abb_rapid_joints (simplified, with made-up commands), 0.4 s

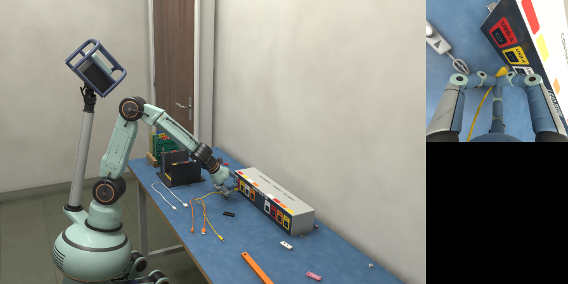R joints 47 1 117 60 30 -11, 434 -315 844, 59 -18 -79, 7 -96 27, 0, tips 0 -9 133, 5 3 132, -7 6 134. Torso joints 22. Base. Camera -724 -1490 1669, 62 71 -34, 76 -65 2
MoveAbsJ [47.4,0.8,116.9,60.3,30.3,-10.7], v10, fine, tool0;
g_MoveTo 0.0;
Set_thumb [0.0,-8.5,133.2];
Set_index [5.4,2.8,131.5];
Set_middle [-7.1,5.7,133.7];
Set_torso [22.3];
Set_base [0.0,0.0,0.0];

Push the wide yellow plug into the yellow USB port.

MoveAbsJ [46.2,1.7,117.3,67.3,28.9,-13.9], v80, fine, tool0;
Set_thumb [0.0,3.6,124.0];
Set_index [-8.6,-5.1,119.4];
Set_middle [8.9,-5.2,118.6];
